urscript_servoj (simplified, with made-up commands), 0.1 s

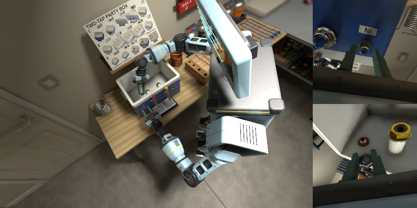R joints 90 30 -79 75 111 -63 -108, 558 -57 222, -1 68 -74, -58 -60 -55, 26. L joints 32 31 -47 103 -4 -6 39, 517 48 158, 73 -68 -1, 68 73 0, 36. Torso joints 496. Base. Camera 199 438 1079, 24 -42 -87, -96 -21 -16
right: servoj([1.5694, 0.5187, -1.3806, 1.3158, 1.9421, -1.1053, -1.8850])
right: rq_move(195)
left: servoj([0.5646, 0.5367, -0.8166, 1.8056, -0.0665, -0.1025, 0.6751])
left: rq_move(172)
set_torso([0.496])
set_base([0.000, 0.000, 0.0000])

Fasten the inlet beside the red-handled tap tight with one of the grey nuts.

right: rq_move(255)
left: servoj([0.6097, 0.5031, -0.8418, 1.7644, -0.0561, -0.1135, 0.6766])
left: rq_move(181)
set_base([0.000, 0.000, -0.0001])
